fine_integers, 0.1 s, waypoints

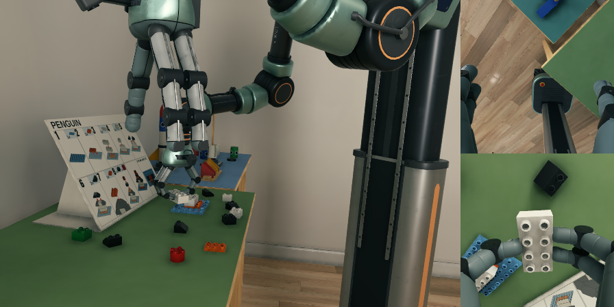R 317 -349 70, 0 0 -100, 99 11 0, 26, tips 0 -22 129, 12 20 130, -12 21 130. L 593 189 314, 0 0 -100, 0 -100 0, 126, tips 0 75 145, 12 -74 147, -12 -74 147. Base. Camera 739 558 349, -53 -83 -15, -84 53 6
31740,-34907,6955,20954,23359,10,2583,0,-2244,12879,1152,2047,13001,-1151,2052,12958,59341,18927,31437,-31412,-7,44,12610,0,7515,14544,1152,-7409,14653,-1151,-7409,14653,0,0,0

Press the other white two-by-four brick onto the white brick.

27468,-39683,7183,24988,19014,13,1165,0,-908,12220,1152,902,12511,-1151,906,12472,59389,18967,31417,-31411,-6,34,12610,0,7515,14544,1152,-7410,14652,-1152,-7410,14652,76,8,3
